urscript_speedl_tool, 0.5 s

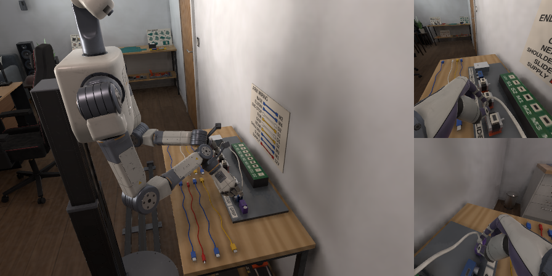R 110 750 896, 54 82 20, 32 2 -95, 0, tips 15 37 124, 16 60 125, 7 45 63, -10 43 56, -22 42 51. L 30 724 1184, 55 82 17, 30 0 -95, 2, tips 15 -35 124, 16 -58 126, 7 -45 63, -11 -43 57, -22 -41 51. Base. Camera 850, -2 48 88, 100 4 0

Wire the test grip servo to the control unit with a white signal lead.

speedl(in_tool([-0.008, 0.028, -0.003, -0.02, -0.01, -0.01]), a=5) # right
rq_move(255) # right
set_thumb([0.000, 0.000, 0.000]) # right
set_index([0.000, 0.000, 0.000]) # right
set_middle([0.000, 0.000, 0.000]) # right
set_ring([0.000, 0.000, 0.000]) # right
set_little([0.000, 0.000, 0.000]) # right
speedl(in_tool([-0.002, 0.012, -0.001, 0.00, 0.00, 0.00]), a=5) # left
rq_move(255) # left
set_thumb([0.000, 0.000, 0.000]) # left
set_index([0.000, 0.000, 0.000]) # left
set_middle([0.000, 0.000, 0.000]) # left
set_ring([0.000, 0.000, 0.000]) # left
set_little([0.000, 0.000, 0.000]) # left
set_base([0.000, 0.000, 0.000])
